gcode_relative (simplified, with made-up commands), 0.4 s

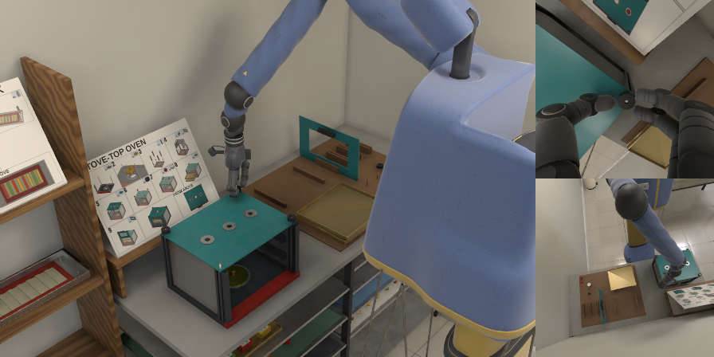R 781 3 225, 0 0 -100, 56 -83 0, 27, tips 0 -25 159, 15 25 160, -15 24 160. Base. Camera -581 1253 1440, 59 -60 -54, -72 -69 -2

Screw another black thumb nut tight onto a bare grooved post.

G91 G1 X-1.1 Y-0.5 Z-1.3 A0.1 B0.0 C20.1 S27.4
